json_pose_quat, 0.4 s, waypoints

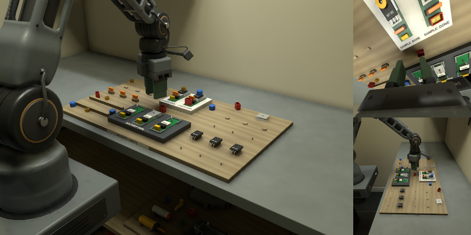R 492 51 69, 1 0 -100, -35 -94 0, 35. Base. Camera -215 -549 426, 72 54 -43, 59 -81 -2
{"arm": {"position": [0.492, 0.051, 0.069], "rotation": [0.001, 0.984, -0.180, 0.003], "gripper": 0.035}, "base": [0.000, 0.000, 0.000]}

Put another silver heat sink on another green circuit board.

{"arm": {"position": [0.594, 0.116, 0.066], "rotation": [0.001, 0.911, -0.413, 0.001]}}
